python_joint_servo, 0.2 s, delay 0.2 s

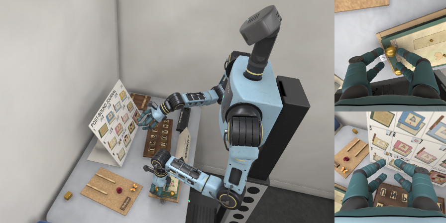R joints 0 24 -34 118 1 -56 115, 483 -82 197, 71 27 -65, 36 -93 0, 16, tips 19 -16 131, 19 16 131, -19 16 131, -19 -16 131. L joints -12 10 -17 106 6 -96 90, 315 183 50, -7 2 -100, -33 -95 0, 27, tips 18 22 131, 19 -22 131, -19 -21 131, -19 21 131. Torso joints 810. Base. Camera 254 830 1083, 9 -76 -64, -98 -19 9
right.servo_j([-0.007, 0.427, -0.601, 2.058, 0.019, -0.982, 2.001])
right.gripper.move(0.016)
right.move_thumb(0.019, -0.016, 0.131)
right.move_index(0.019, 0.016, 0.131)
right.move_middle(-0.019, 0.016, 0.131)
right.move_ring(-0.019, -0.016, 0.131)
left.servo_j([-0.205, 0.179, -0.303, 1.858, 0.111, -1.681, 1.578])
left.gripper.move(0.027)
left.move_thumb(0.018, 0.022, 0.131)
left.move_index(0.019, -0.022, 0.131)
left.move_middle(-0.019, -0.021, 0.131)
left.move_ring(-0.019, 0.021, 0.131)
torso.move(0.810)
base.move(0.000, 0.000, 0.000)

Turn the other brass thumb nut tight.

right.move_middle(-0.019, 0.016, 0.132)
left.servo_j([-0.270, -0.163, -0.080, 1.858, -0.128, -1.650, 2.328])
left.gripper.move(0.028)
left.move_ring(-0.019, 0.021, 0.132)
